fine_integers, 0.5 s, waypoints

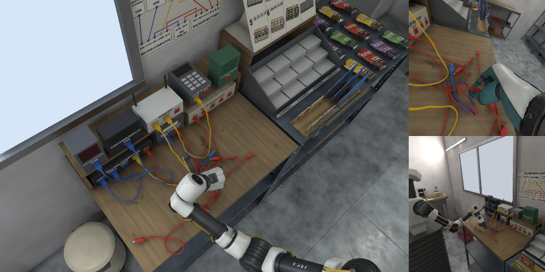R 531 -329 883, 28 -19 -94, -56 -83 1, 2, tips 16 35 124, 17 57 126, 7 45 62, -10 44 55, -22 41 51. Base. Camera 327 85 1967, 26 -44 -86, -82 -57 5
53079,-32874,88282,28640,-8701,4988,163,1607,3458,12437,1654,5741,12555,685,4501,6242,-987,4351,5549,-2186,4147,5075,0,0,0

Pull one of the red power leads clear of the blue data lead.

53528,-32235,88189,28569,-8877,4974,0,1745,4729,12030,1821,4511,12043,678,4475,6315,-1008,4310,5562,-2144,4140,5103,-7,14,-1
